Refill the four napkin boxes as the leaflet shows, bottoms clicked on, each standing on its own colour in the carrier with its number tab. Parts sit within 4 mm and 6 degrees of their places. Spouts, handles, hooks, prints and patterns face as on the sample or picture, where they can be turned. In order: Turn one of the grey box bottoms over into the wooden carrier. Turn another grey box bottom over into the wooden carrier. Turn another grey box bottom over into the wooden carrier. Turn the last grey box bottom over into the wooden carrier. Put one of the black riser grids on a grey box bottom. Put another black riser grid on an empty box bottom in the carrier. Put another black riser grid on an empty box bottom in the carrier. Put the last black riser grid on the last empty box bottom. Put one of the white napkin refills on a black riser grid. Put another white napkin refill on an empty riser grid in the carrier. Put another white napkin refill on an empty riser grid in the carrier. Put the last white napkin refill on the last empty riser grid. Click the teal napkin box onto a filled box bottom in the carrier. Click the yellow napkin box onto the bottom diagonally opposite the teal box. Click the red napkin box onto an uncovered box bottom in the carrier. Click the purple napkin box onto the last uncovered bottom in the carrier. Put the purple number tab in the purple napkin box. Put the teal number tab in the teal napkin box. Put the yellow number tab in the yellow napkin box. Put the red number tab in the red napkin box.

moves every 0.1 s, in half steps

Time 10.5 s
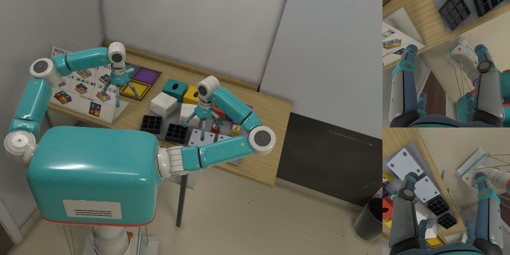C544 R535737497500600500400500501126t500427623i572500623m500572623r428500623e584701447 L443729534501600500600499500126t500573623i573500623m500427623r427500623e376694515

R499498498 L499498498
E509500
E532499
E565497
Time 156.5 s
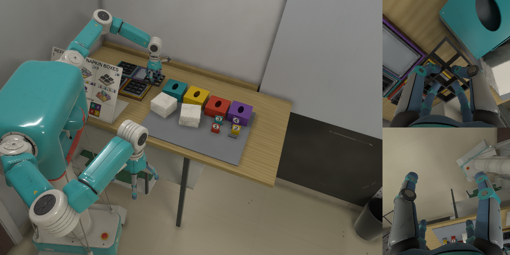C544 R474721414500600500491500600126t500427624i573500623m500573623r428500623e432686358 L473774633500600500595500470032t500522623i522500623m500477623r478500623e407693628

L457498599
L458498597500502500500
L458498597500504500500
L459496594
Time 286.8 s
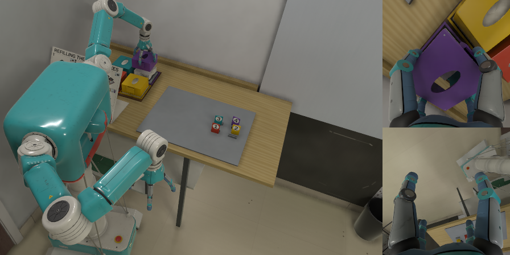C544 R489722405499600500501500600126t500427624i573500623m500573623r428500623e441685354 L457765668500600499470499405122t500568624i563500624m500432624r436500624e415673623

hold
hold
hold
L500496500
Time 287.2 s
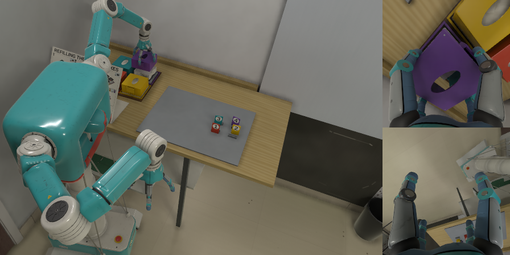C544 R488721405500600500501500600126t500427624i573500623m500573623r428500623e441685354 L456765668500600499470499405122t500568624i563500624m500432624r436500624e415673624

hold
hold
L504516493 B500500500
L509534488501502498500t500481503i471501501m500528504r530501502
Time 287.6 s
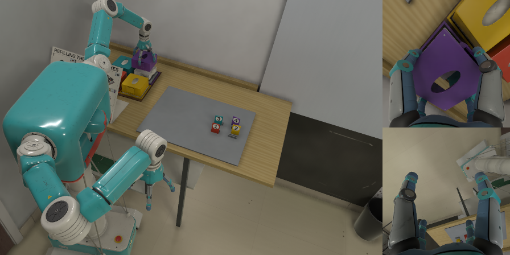C544 R488721405500600500501500600126t500427624i573500623m500573623r428500623e441685354 L457767667500600499470499405122t500568624i563500624m500432624r436500624e415674624

L508544492t500480503i470501500m500529503r531501501
L505546497500500500500r531501501
L504540501499500504500m500530503r531501501
L505532504498500508500r531501501
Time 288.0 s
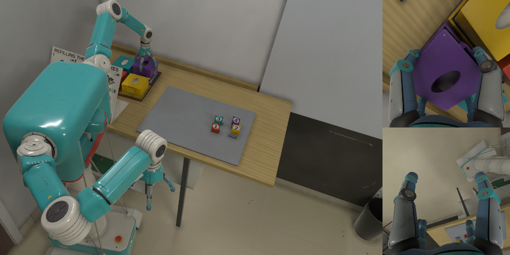C544 R488721405500600500501500600126t500427624i573500623m500573623r428500623e441685354 L458777666499600499469499405122t500568624i563500623m500433624r436500624e420678626

L505522504496500507500r531501501
L504514501496500505500
L502510501
L499506502
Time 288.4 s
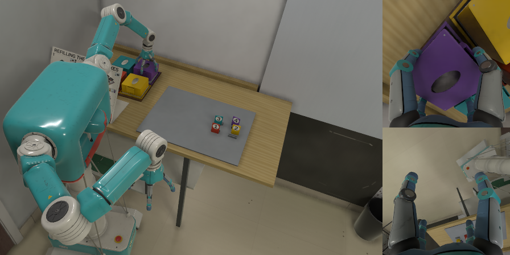C544 R488721405500600500501500600126t500427624i573500623m500573623r428500623e441685354 L459781667495600497469495405122t500568624i563500623m500433624r436500624e424682627

L496502499
L495500496
L492498498
L490498497
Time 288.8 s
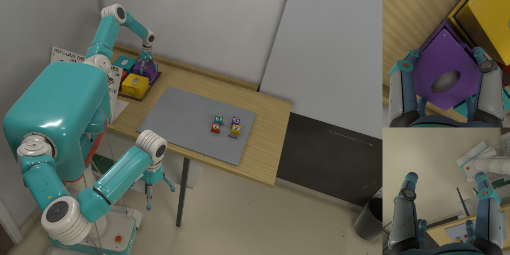C544 R488721405500600500501500600126t500427624i573500623m500573623r428500623e441685354 L458782666495600497469496405122t500568624i563500623m500433624r436500624e424682627

L493500496501500498500
L493502496503500497500
L492502498504500495500
L494502498504500493500
